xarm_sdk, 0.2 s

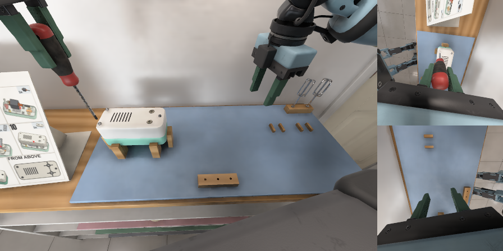R 440 -278 208, -1 0 -100, -100 0 1, 52. L 501 139 322, 0 0 -100, 94 -34 0, 31. Base. Head -15 48. Camera 191 -20 428, 65 -17 -74, -26 -97 0
right.set_servo_cartesian([439.6, -278.2, 208.4, 179.7, -0.1, -89.9])
right.set_gripper_position(401)
left.set_servo_cartesian([501.3, 138.6, 322.2, 179.9, -0.1, 70.4])
left.set_gripper_position(240)
base.move(0.0, 0.0, 0.0)
head.move(-14.9, 48.0)

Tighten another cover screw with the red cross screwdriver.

right.set_servo_cartesian([439.6, -278.1, 208.6, 179.7, 0.1, -89.9])
left.set_servo_cartesian([502.3, 138.3, 318.2, 179.9, -0.1, 70.4])
left.set_gripper_position(138)
